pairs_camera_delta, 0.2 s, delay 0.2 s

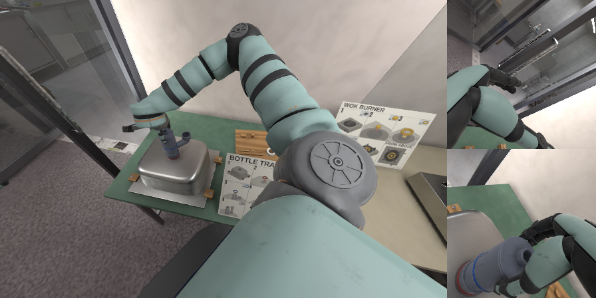R -231 -58 596, -3 63 77, -12 -77 62, 55, tips 13 4 105, 18 72 105, 3 72 105. L -446 59 287, 32 -79 53, 91 11 -39, 81, tips 13 10 103, 18 -89 104, 3 -89 105. Base. Head -46 49. Camera 709, 4 -63 -78

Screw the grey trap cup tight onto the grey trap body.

R: position x=+0 y=+0 z=+1 rotation rx=-0.5 ry=+7.3 rz=+8.9 grip=-18 thumb thumb_x=+2 thumb_y=+34 thumb_z=-6 index index_x=-1 index_y=-23 index_z=-4 middle middle_x=+0 middle_y=-12 middle_z=-3 | L: position x=+0 y=+0 z=+0 rotation rx=+0.0 ry=+0.0 rz=+0.0 | base forward=+0 left=+0 turn_left=+0.0 | head pan=+0.1 tilt=+0.0
